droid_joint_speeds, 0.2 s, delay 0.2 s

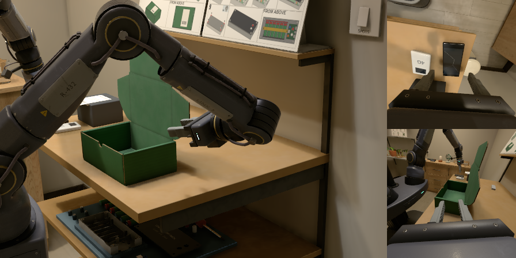R joints 10 41 -22 79 51 107 32, 464 -212 929, -20 95 -24, 95 25 18, 33. L joints -10 27 -66 97 30 48 -63, 416 495 848, 26 1 -97, -5 100 0, 83. Torso joints 394. Base. Camera -160 -1176 1287, 54 79 -30, 82 -57 -3

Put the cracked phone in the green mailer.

[0.38, 0.10, 0.47, -0.06, 0.25, -0.10, 0.60, 0.67, -0.01, -0.01, -0.01, -0.01, -0.01, 0.02, 0.01, 0.25, -0.007, 0.000, 0.000, 0.00]
